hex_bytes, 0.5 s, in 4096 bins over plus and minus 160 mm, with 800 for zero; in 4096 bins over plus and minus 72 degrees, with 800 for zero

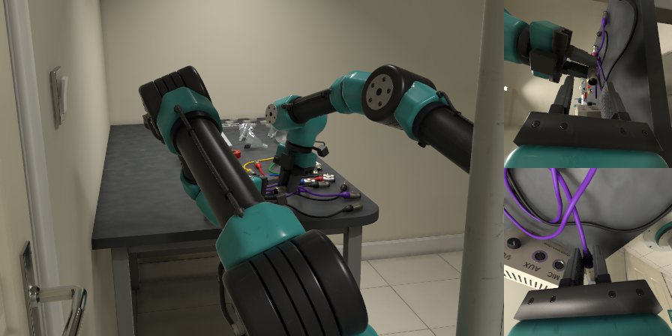R 86 460 1474, -25 97 6, 76 23 -61, 18. L 36 452 1414, 61 9 79, -11 99 -3, 45. Camera 535, 0 27 96, 100 2 0

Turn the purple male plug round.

8007FF800800800800FFF7FF8679337EC7F47FAAF6
